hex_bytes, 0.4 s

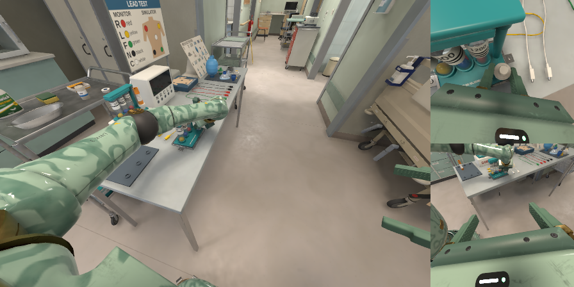R 318 238 114, -61 45 66, 66 -17 73, 110. L -85 450 595, -45 76 48, 73 0 68, 32. Base. Camera 494, 0 70 71, 100 0 0

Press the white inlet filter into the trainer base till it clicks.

8008008008008008000007AD7FA862800800800FFF800800800
